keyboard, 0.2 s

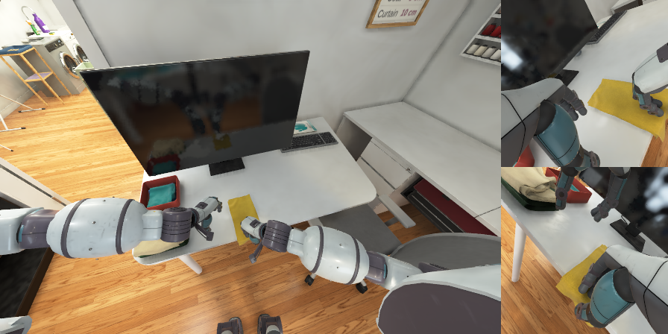R 3 776 273, 2 100 -3, -59 3 80, 20, tips 22 38 153, 29 78 155, 6 78 154. L -162 690 320, 1 100 4, -26 4 -96, 75, tips 21 -10 153, 30 -106 155, 6 -106 155. Base. Head -5 48. Camera 1073, 0 74 67, 100 0 0

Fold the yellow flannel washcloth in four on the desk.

-
